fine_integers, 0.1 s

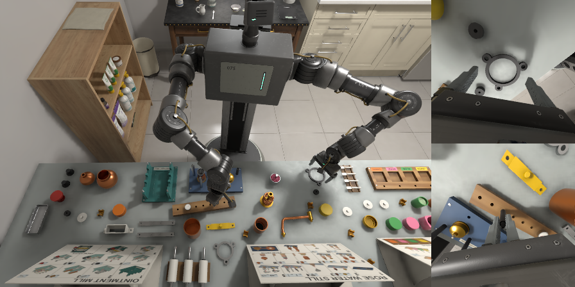R 562 -66 83, 0 0 -100, 87 -49 0, 13. L 344 433 44, 0 0 -100, -80 -60 0, 104. Base. Camera 911 -43 1090, -54 -6 -84, -12 99 1
56245,-6555,8305,-27126,-15840,8,1276,34429,43306,4435,-28108,13993,26,10351,0,0,0

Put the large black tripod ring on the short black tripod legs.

55778,-6242,10989,-27057,-15958,12,0,34414,43304,4450,-28107,13993,21,10351,5,1,3
